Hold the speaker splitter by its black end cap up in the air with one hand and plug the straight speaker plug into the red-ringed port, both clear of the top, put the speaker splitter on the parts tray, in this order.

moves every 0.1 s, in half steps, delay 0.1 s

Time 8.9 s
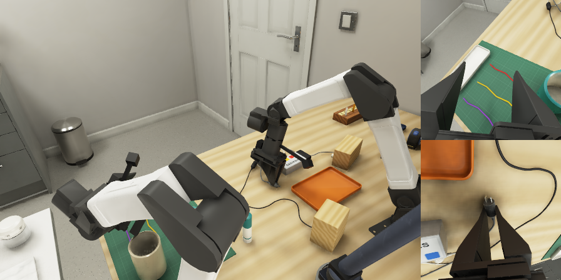C532 R541660424476596487437474427015 L449617388518545587581544460075

hold
R498502500500500500540 L500500500500500500493
R498502500500500500540
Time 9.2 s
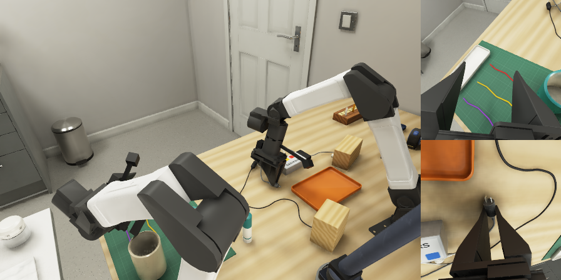C532 R541660424476596486437474427015 L449617388518545587581544460075

R496500499500498502540
R498500500500500502537
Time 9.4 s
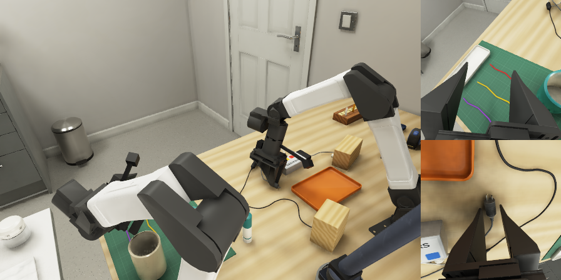C532 R541660424476596486437474427038 L449617388518545587581544460068

R503506504504500497500
hold
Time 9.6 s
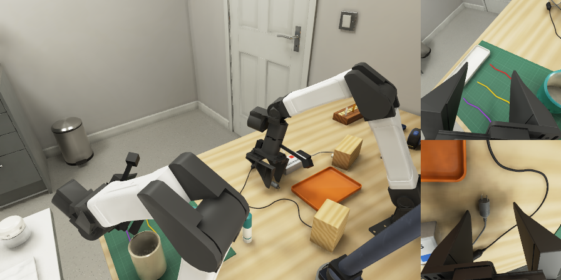C532 R540659423474595484438471427067 L449617388518545587581544460068

hold
R510504511503500493500 L503500508498504500500
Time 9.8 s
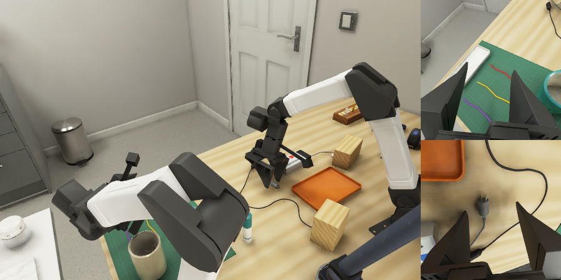C532 R539658422473595484438471427075 L449617388518545587581544460068

R509494507503502491500 L507500517496508503500
R514468510501512492500 L512500535491516506500
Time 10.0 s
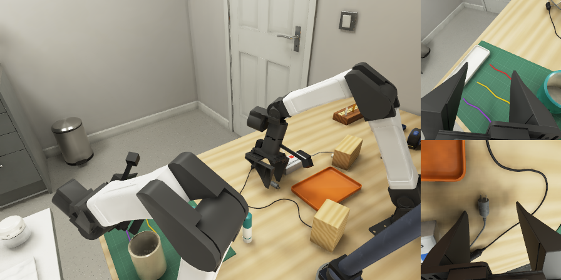C532 R540658422474595484438471427075 L450617388520546587580543459068

R517438517499522492500 L520500549487522508500
R522428521496530490500 L528502560486528510500
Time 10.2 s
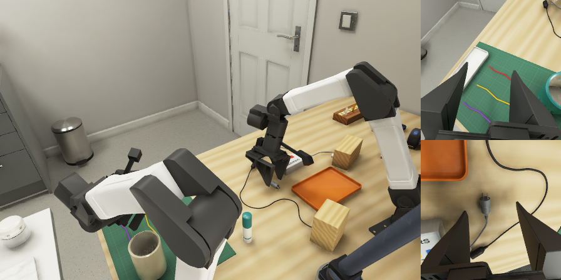C532 R541655423476596484434472430075 L451617392523549584577544454068

R522440525497536492500 L537506563484532511500
R525462526495540493500 L543512564484534511500
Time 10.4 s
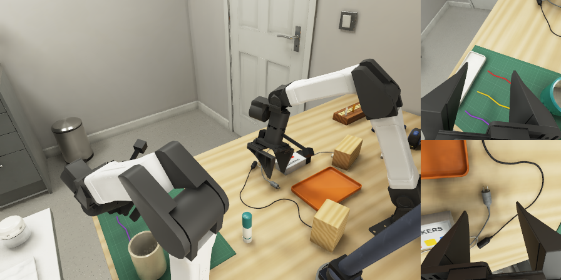C532 R543649425478596485426474438075 L453617398529553580571544445068

R523476527494542491500 L551514565484534513500
R521486527494540491500 L554516560484534513500
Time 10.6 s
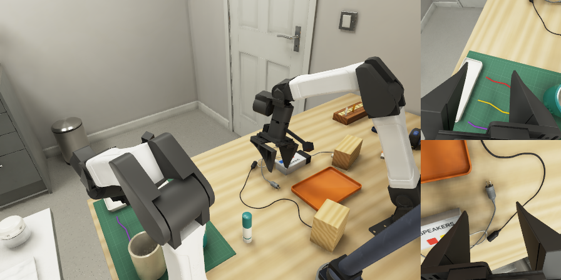C532 R545647427478597486420474446075 L456618403534557575565544438068

R521490527494540491500 L558516557484534513500
R521496527492540491500 L560520555486534512500
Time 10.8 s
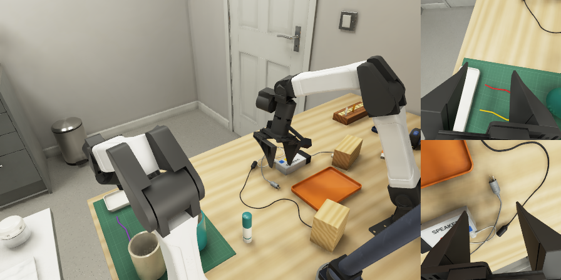C532 R547645429480597487413476457075 L461619408539562568556543429068

R521498527492542491500 L565522552486534514500
R523502527492542491500 L571526547488534514500
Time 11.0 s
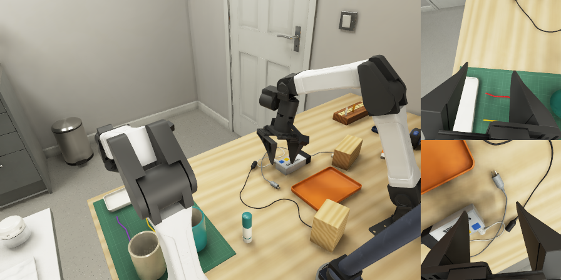C532 R549644432481597487406478473075 L468621415544567559544541420068

R523502527492542491500 L574526543488534516500
R525504526492542489500 L577528540488536516500
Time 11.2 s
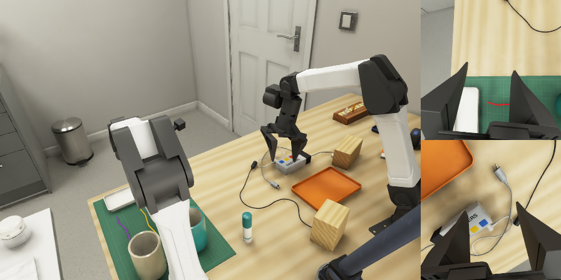C532 R551644434482598488403480486075 L474623420547572552533540415068

R524504524492540489500 L579530536488536516500
R525504526492542491500 L582532531488536516500
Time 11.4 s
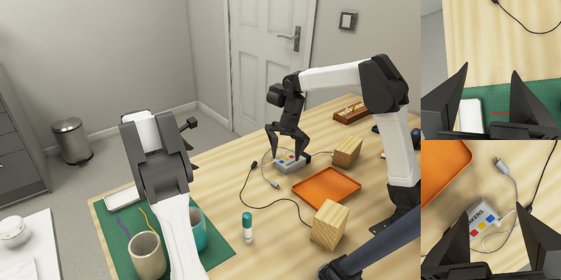C532 R553645437483598488401483499075 L481625424548576544521539410068

R525504526494542491500 L585534527490534516500
R527506526492542491500 L586534520490534516500
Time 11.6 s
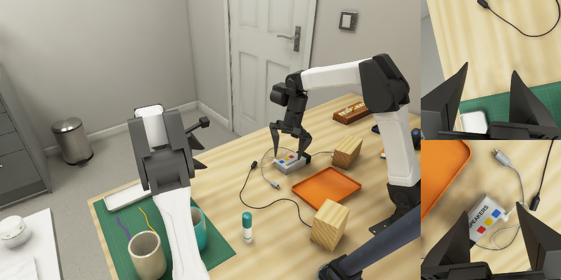C532 R555645439484598488402485513075 L489628427549579536509537407068

R528506524492542489500 L588534516490534516500
R530506523492542489500 L587534510493536517500
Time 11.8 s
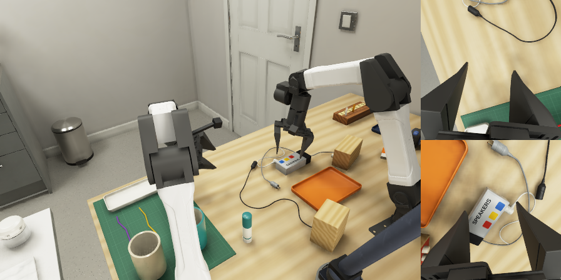C532 R557645442485598488404488526075 L497631429548583529497535406068

R530506523492540489500 L588536506493536517500
R530508523490540491500 L589538500493536517500
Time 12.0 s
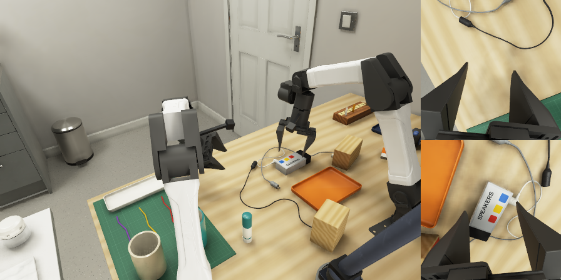C532 R559645444486598488407491536075 L503633430547585524488533406068

R530508523490542491500 L590538495493534517500
R529506526492542491500 L589540487495534517500
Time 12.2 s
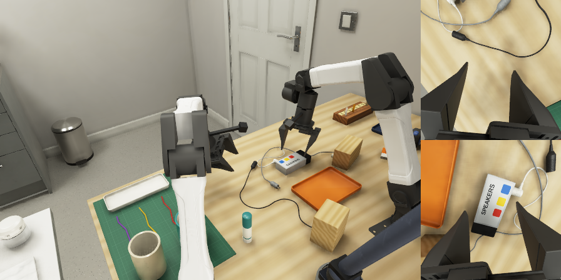C532 R563646446487598487414496551075 L514638430544589515473529408068

R531506525492540489500 L588540483494534515500
R530506523492540489500 L582540481496534515500
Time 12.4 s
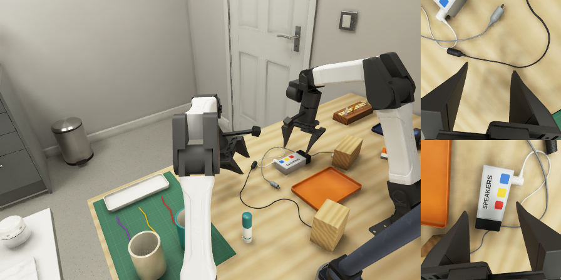C532 R565646449488598487422499562075 L522641429541591509461526412068

R532506523492540491500 L578536479496532515500
R528506522495536493500 L567532477496528515500
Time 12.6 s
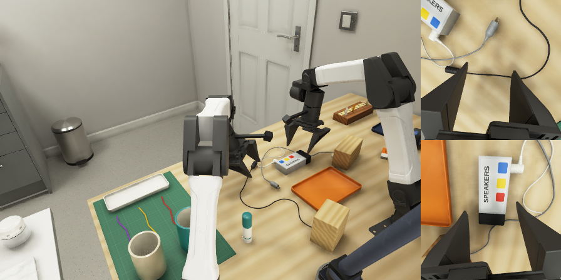C532 R568646451490598486430503572075 L530644428537593504451524416068

R526508520495530493500 L555528479498524512500
R520508513495522493500 L541524481497520509500
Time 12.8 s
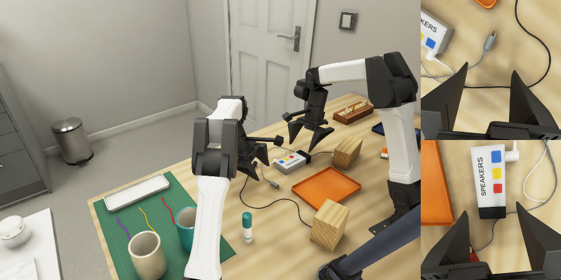C532 R570646453490598486437505578075 L535646426534594501445521419068

R518506509495518495500 L532518485499514506500
R511502508 L519512491499510504500
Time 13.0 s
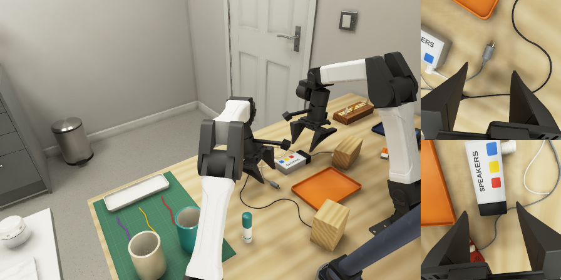C532 R572647454491598485444507582075 L539648424531595499439519423068

L509508494
hold
